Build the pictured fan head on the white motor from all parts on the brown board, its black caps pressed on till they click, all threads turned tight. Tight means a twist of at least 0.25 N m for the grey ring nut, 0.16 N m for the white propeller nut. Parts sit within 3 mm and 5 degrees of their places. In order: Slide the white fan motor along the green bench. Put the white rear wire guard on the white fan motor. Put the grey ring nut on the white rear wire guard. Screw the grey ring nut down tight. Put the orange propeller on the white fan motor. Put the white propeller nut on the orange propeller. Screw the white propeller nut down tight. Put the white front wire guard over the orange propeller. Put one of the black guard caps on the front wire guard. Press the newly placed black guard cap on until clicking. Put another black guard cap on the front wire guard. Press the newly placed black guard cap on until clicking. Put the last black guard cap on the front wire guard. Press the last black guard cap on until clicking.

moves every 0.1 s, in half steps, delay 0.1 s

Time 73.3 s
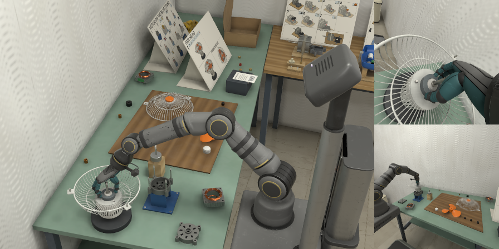C536 R428793547500600500403500474041t512512604i519566605m503566605e526719549

R502498498498520500500
hold
Rt514531490
hold
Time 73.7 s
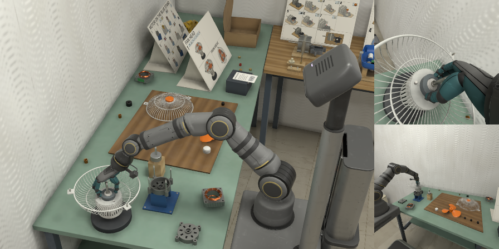C536 R428793547500600499402499483040t511513604i519566605m503565605e526718547

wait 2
R501498496500502500500t508516497i498489498m500495499
R501498496500500500500t499500500i500499500m500499500
R501498496500498500500t500499500i500501500m500501500
R502498498500496498500t501499500i500502500m500502500
R502498498500496498500t501499500i500502500m500502500
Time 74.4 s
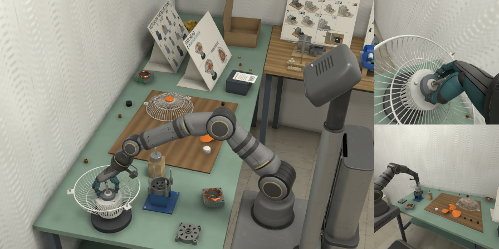C536 R428793547499600499402499482044t510510604i519568605m502567605e526718548

R502498500500496500500t501498500i500502500m500502500
R502498500500494500500t502491500i500507500m501508500
Rt502494500i499506500m501509500
R500498500500496500500t502497500i499502500m501506500
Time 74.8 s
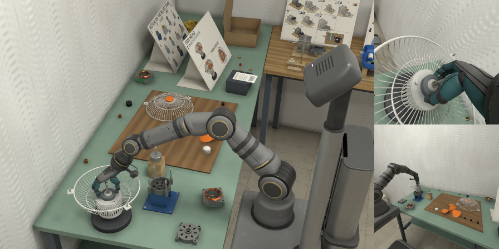C536 R428792547500600500402500479055t511505604i519573606m503572605e526719548

Rm501500500
hold
Rt500501500m500498500
hold
R500496502
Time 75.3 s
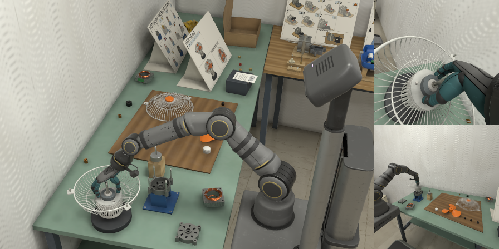C536 R428792547500600500403500478057t513504604i518573606m504574605e526719549

R500480502
R500458502
R500428500
R503408504t500499500i500501500
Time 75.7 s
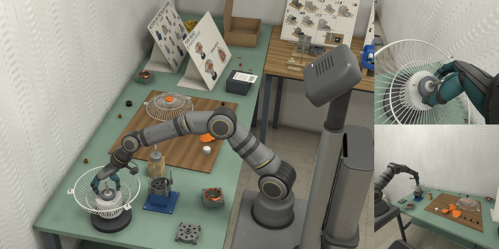C536 R428786547500600500403500477057t513505604i518573606m503574605e528717548

R513402516498508498500m500501500
R528412536493520497500
R549440570489536494500
R569466597484550490500
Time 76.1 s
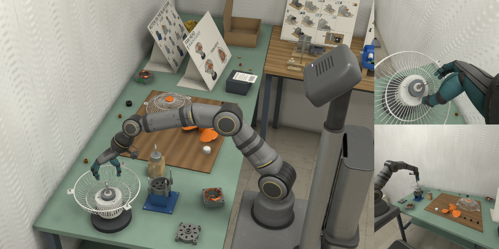C536 R432771552501600497401501487058t513504604i518574606m503575605e533711546

R582486615480558491500
R588490618478562491500
R588492618479562493500
R588492620479562495500
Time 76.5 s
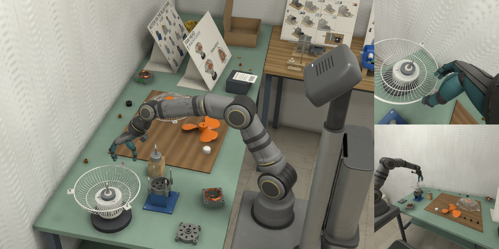C536 R447769571502599483403506523058t513504604i518574606m503575605e543706547

R586494615479560497500
R580494607480556499500
R568496591482548501500
R555496573486538500500
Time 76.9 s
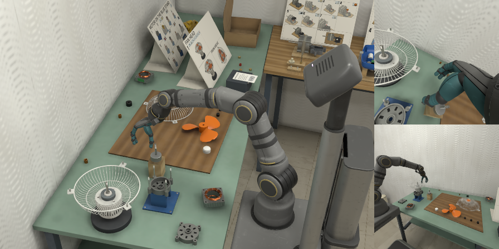C536 R460768590495596472416512553058t513504604i518574606m503575605e549703549

R533498544
R515498520498510500500
hold
hold
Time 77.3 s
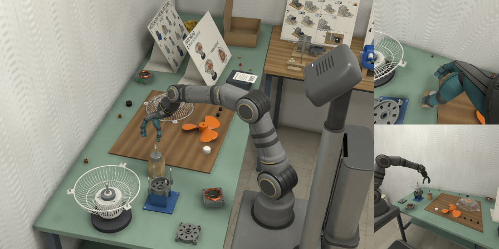C536 R465768595492595469422513561058t513504604i518574606m503575605e551703549

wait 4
R498502498
hold
hold
hold
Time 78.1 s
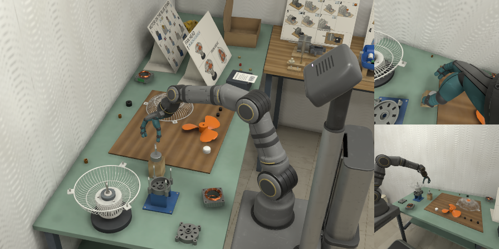C536 R464768595492595469422513561058t513504604i518574606m503575605e550703549

hold
Rt500499500i499503500m500495499
Rt500494500i498507500m500481492
Rt500489500i496511499m501465474
Rt500488499i496511498m502469463
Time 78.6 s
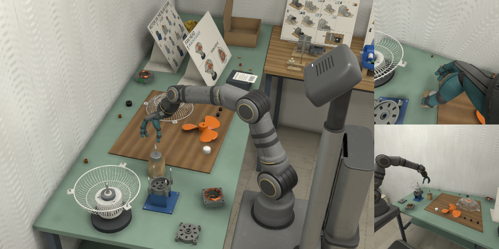C536 R464768595492595469422513561057t512498605i516581605m504554595e550703549

Rt500491498m502483468
Rt500496499
Rm500499493
hold
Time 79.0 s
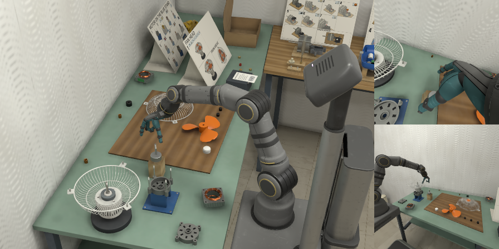C536 R464768595492595469422513561060t512489603i513588604m505537563e550703549

hold
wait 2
R520508523498518502500t500502501i499494502
R540516551495536507500t500507501i499490501
R567528581494560511500t501512501i500491501
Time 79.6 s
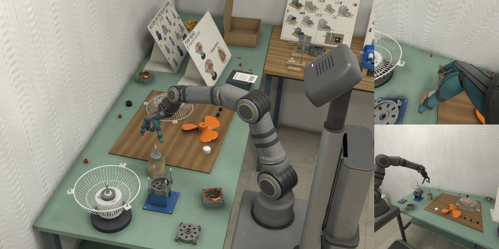C536 R467769598488594469427513567056t512491604i512583605m505536562e552702549

R581536599494574515500t500512501i500495500
R593542610497584519500i500496500
R598544615499588518500t500501501i500492501
R600544617503590520500t500492498i500498500
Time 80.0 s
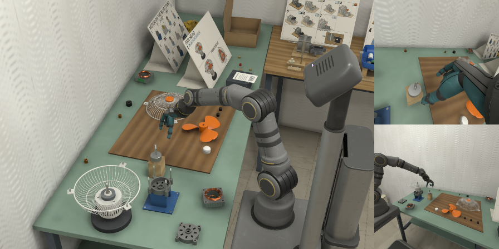C536 R481776617465591477464510593040t513503606i513575605m505536562e555701548

R598544617505590518500t500498499i500499500
R598546615507592519500t500502499i500501500
R596548615509592517500t500501499
R596548615513592516500t500502500
